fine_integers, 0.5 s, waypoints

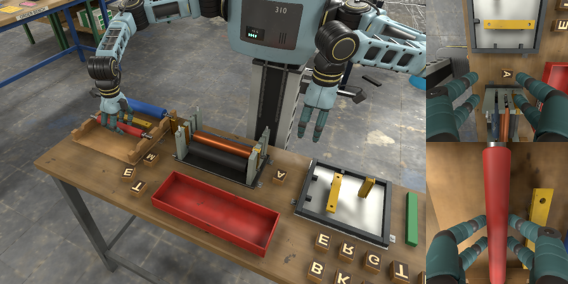R 509 -361 858, 0 0 -100, -100 -2 0, 23, tips 18 -19 129, 19 20 131, -19 20 130, -19 -19 130. L 419 234 1012, 0 0 -100, 100 2 0, 51, tips 19 33 131, 19 -34 131, -19 -34 131, -19 33 131. Base. Camera 1025 273 1469, -65 -35 -67, -46 89 -1
50899,-36061,85847,22416,-22004,46,2320,1840,-1939,12939,1857,2001,13062,-1857,2006,13035,-1857,-1931,13035,41929,23435,101164,22032,22389,66,5104,1852,3344,13082,1857,-3380,13123,-1857,-3361,13085,-1857,3342,13111,0,0,0

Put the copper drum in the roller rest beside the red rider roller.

50884,-36047,85945,22354,-22117,112,4622,1840,-3077,13063,1857,3131,13069,-1857,3138,13043,-1857,-3139,13047,41909,23451,101169,22025,22381,50,5181,1852,3409,13101,1857,-3422,13136,-1857,-3367,13078,-1857,3259,13135,15,-18,-1
